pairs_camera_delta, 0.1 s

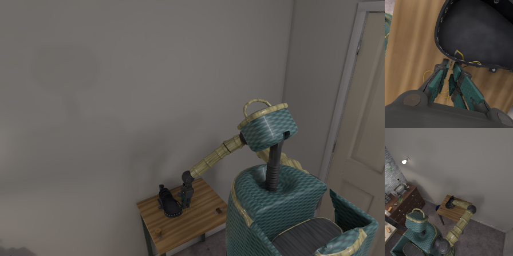R -49 539 1678, -9 92 37, -52 -36 77, 12. Camera 1313, -5 -89 -45

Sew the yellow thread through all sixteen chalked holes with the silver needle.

position x=+0 y=+0 z=+0 rotation rx=+0.0 ry=-0.4 rz=-0.2 grip=-12
